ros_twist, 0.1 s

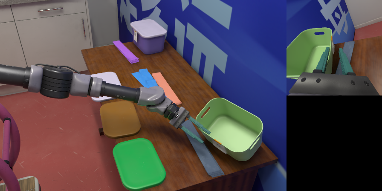R 1122 -374 836, 54 -77 -33, -74 -25 -63, 32. Camera 641 -1065 1626, 26 76 -59, 94 -33 -1

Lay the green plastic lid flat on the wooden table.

twist: {linear: {x: 0.043, y: 0.035, z: 0.010}, angular: {x: -0.01, y: -0.04, z: 0.22}}
gripper: {position: 0.072}
